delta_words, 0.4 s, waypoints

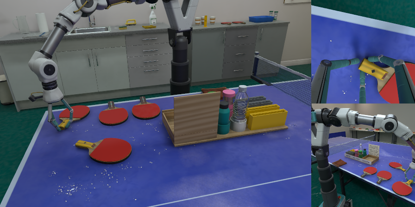R -471 562 928, 0 100 0, 12 0 99, 31, tips 0 -18 198, 21 10 199, -22 10 199. Base. Camera 576, -2 44 90, 100 4 0

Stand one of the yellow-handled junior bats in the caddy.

R up 21 close 15t500500500i492498498m508498498 B500500500
